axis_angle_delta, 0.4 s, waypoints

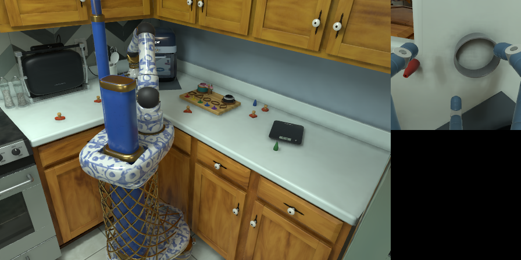R 420 322 74, 0 -1 -100, 67 74 -1, 106, tips 0 -61 147, 53 31 147, -53 31 147. Base. Camera -1049 -700 795, 81 32 -50, 40 -92 4

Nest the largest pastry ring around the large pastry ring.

position: -0.4 1.4 0.0; rotation: 0.98 -0.21 0.06 0.4; gripper: 10.7; thumb: 0.0 0.0 0.0; index: 0.0 0.0 0.0; middle: 0.0 0.0 0.0
base: 0.0 0.0 0.0
